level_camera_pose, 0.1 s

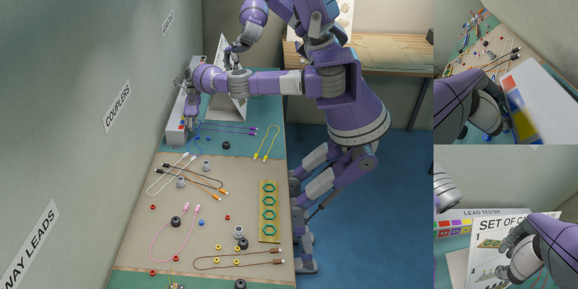R 61 717 1487, -1 100 0, -56 0 83, 20, tips 15 29 124, 24 65 126, 6 65 125, -10 40 66. L -121 909 1323, 0 100 0, 6 0 100, 7, tips 13 -36 124, 23 -58 126, 6 -58 125, -11 -43 56. Base. Camera 966, 0 60 80, 100 1 0
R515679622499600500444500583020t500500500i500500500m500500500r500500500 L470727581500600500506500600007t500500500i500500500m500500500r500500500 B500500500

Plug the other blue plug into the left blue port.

R515680622500600500444500583020m501501500 L470727581500600500508500600000t500501500i500499500m500499500
